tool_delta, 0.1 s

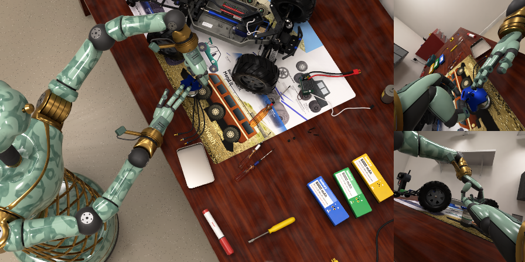R -120 1673 729, 2 65 76, 71 -54 44, 24, tips 46 87 63, 23 121 81, 4 128 87. L -29 1614 782, 0 100 0, -66 1 76, 5, tips 14 -27 91, 15 -52 91, 5 -37 62. Camera 2443, -2 93 36, 100 2 0

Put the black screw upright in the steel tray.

R499497504503500502485t500500500i500500500m494485512 L499500508500500500499t500500500i500500500m500500500
